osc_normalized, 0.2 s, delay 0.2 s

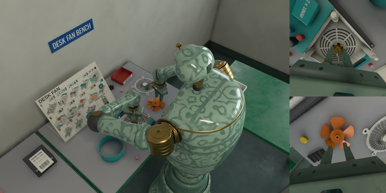R 381 -186 62, 0 -2 -100, 97 -25 0, 34. L 397 39 46, 0 0 -100, 88 47 0, 25. Base. Camera -190 639 1231, 42 -50 -76, -77 -64 0

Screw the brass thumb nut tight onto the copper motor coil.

[0.000, 0.000, 0.000, 0.000, 0.000, 0.000, 0.38, -0.001, -0.004, 0.000, -0.001, 0.001, 0.005, 0.37, 0.000, 0.000, 0.000]
